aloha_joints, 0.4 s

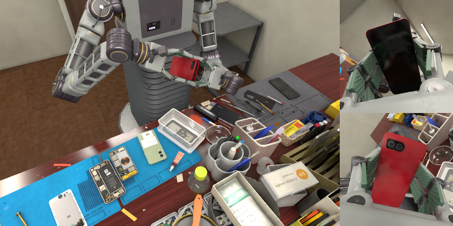R joints 29 41 -10 128 -85 81 36, 466 -99 1051, 15 85 -51, 41 -52 -75, 71. L joints 14 6 -22 103 -54 66 -15, 471 -68 1033, -14 -85 51, -41 52 75, 71. Torso joints 246. Camera 999 -431 1505, -59 32 -74, 46 89 1
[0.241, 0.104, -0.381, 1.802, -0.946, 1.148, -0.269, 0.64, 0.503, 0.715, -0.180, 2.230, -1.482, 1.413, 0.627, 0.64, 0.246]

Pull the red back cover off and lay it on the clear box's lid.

[0.236, 0.115, -0.367, 1.795, -0.932, 1.167, -0.276, 0.55, 0.500, 0.728, -0.156, 2.230, -1.458, 1.425, 0.623, 0.60, 0.246]
